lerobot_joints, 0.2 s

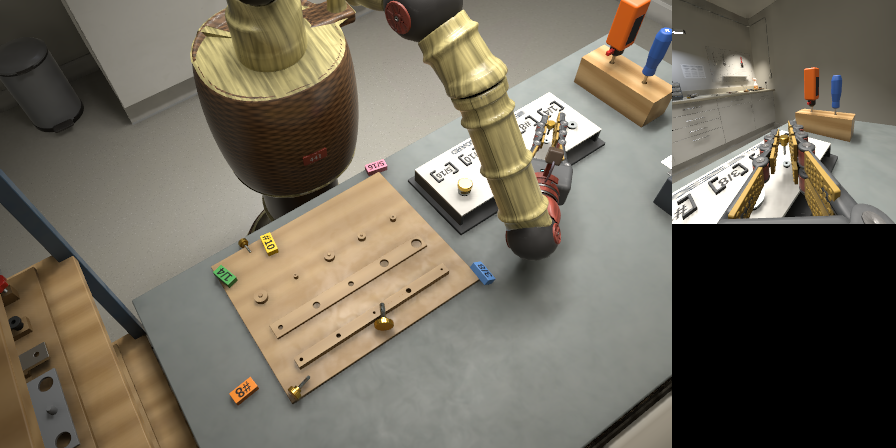R joints -16 61 18 68 65 102 30, 498 395 105, -70 72 -5, 72 70 -2, 14. Torso joints 260. Base. Camera 1026 -256 891, -55 19 -81, 45 89 -9
{"j1.pos": -16.4, "j2.pos": 61.5, "j3.pos": 18.0, "j4.pos": 67.7, "j5.pos": 64.6, "j6.pos": 102.0, "j7.pos": 30.2, "grip.pos": 11, "t1.pos": 260.4, "forward.pos": 0.0, "left.pos": 0.0, "turn_left.pos": 0.0}

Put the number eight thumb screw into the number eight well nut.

{"j1.pos": -16.8, "j2.pos": 62.7, "j3.pos": 18.2, "j4.pos": 67.0, "j5.pos": 65.8, "j6.pos": 102.6, "j7.pos": 29.2, "grip.pos": 0, "t1.pos": 260.4, "forward.pos": 0.0, "left.pos": 0.1, "turn_left.pos": 0.0}
